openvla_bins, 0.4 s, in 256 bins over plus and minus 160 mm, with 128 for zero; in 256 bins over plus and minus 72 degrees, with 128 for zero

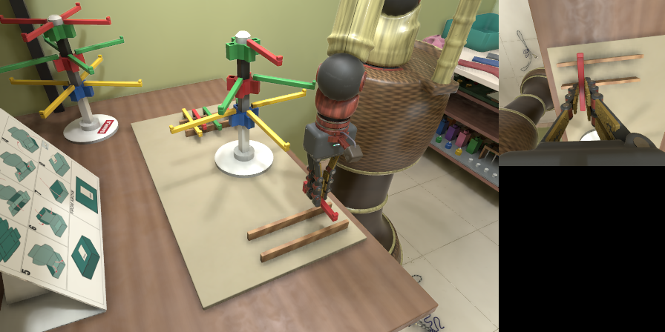R 157 62 770, -2 79 61, -93 22 -31, 11. Base. Camera 634, 0 -78 -62

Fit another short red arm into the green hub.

121 45 126 128 101 107 0 128 128 128
